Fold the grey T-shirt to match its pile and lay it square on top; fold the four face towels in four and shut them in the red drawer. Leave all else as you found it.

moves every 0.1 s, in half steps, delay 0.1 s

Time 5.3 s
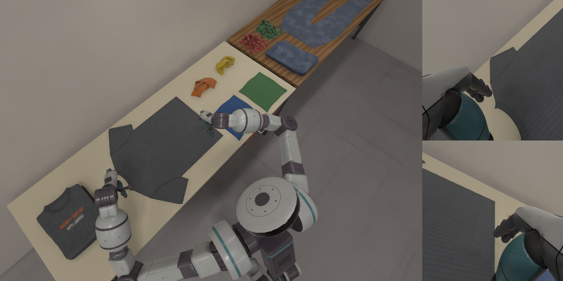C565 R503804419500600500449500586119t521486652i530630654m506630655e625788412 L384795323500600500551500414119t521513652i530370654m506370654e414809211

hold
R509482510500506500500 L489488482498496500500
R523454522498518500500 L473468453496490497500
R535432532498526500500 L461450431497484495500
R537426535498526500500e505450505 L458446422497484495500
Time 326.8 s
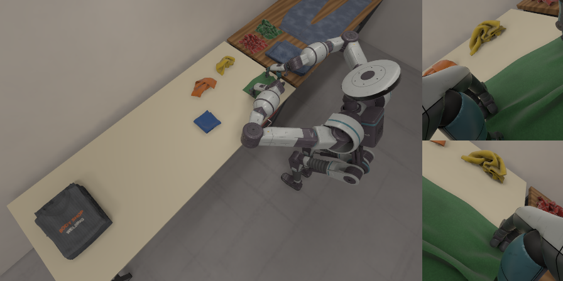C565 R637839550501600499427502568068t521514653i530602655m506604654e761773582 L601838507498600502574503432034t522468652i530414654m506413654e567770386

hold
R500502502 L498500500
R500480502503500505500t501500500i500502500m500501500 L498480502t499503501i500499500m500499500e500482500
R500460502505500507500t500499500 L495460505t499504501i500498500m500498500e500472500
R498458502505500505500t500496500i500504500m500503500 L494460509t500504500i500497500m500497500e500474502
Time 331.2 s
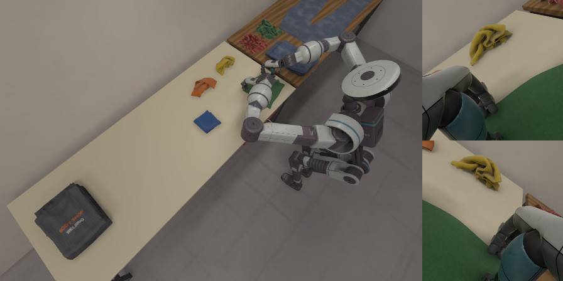C565 R626839561497600502426497568031t521533652i530584654m506586654e756774582 L587838523498600502574503432032t521467652i530415654m506414654e567769395

Rt501505499i500496499m500497500 Lt501495499m500503500
Rt500504499m500497500 Lt500496499i500503499m500503500
Ri500497500 Lt500497500i500503500
Rt500503500m500498500 Lt500497500m500502500
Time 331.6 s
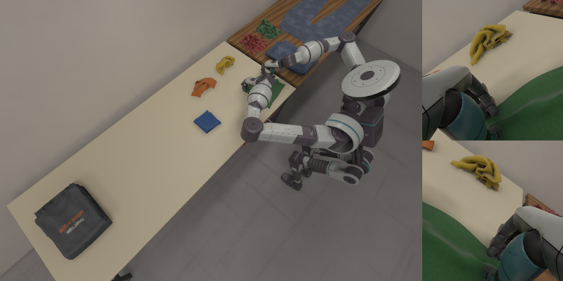C565 R626840561497600502426496568018t522541651i529578653m506581653e756774582 L586838523497600503574504432019t522459651i530421653m506418653e567769395

Ri500497500m500498500 Li500503500m500502500
Rt500503500m500498500 Lt500497500i500503499m500503500
Ri500497499m500498500 Li500503499
Rt500503500i500497499m500498500 Lt500497500m500502500
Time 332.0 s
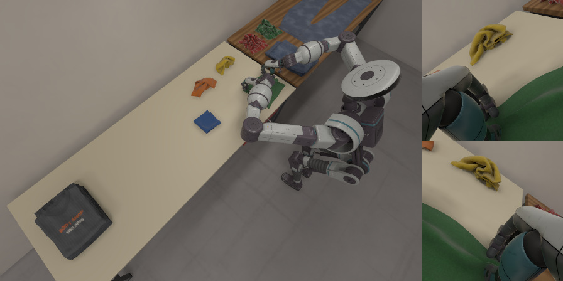C565 R626840561497600503426496568012t522544650i529576653m506579653e756774582 L586838523497600503574504432014t522456651i530424653m506420653e567769395

Rm500498500 Lt500497499i500502500m500502500
Ri500498500 Lt500497499i500503500m500502500
Rt500502500i500498500m500498500 Lt500497499m500502500
Ri500497500 Lm500502500
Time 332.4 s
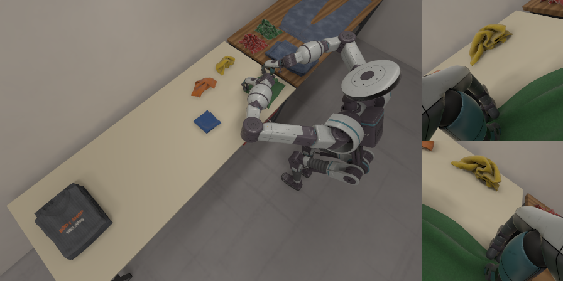C565 R626840561497600503426496568007t522547651i529573653m506576653e756774582 L586838523497600503574504432009t522454651i530426653m506423653e567769395

Rt500503500 Lt500497500i500502500
Ri500497499m500498500 Lm500502500
Rt500503499i500497499 Li500503500
Rt500504499m500498500 Lt500496499i500504499m500503500
Ri500497500m500498500 Lt500495499
Li500504499
R500504502i500496499 L500506498m500502499
R500498502t500505499i500496499m500498500 L500500498i500504499m500502499
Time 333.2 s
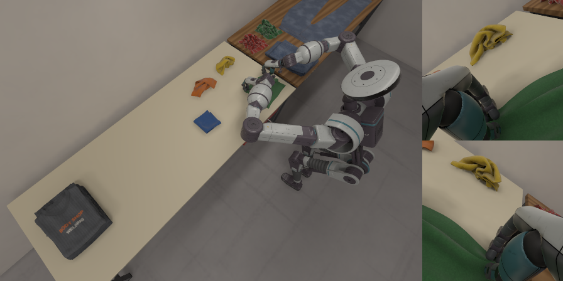C565 R626840561497600503426496568004t522547651i530572653m506573653e756774582 L586838523497600503574504432006t522453651i530428653m506426653e567769395

R500490502 L500492500t500495499m500502500
R498482502i500496499 L500486500i500504499m500502500
R498478502t500505498m500498500 L500480500
R500478500i500495499 L500478498t500495499i500504499m500502500
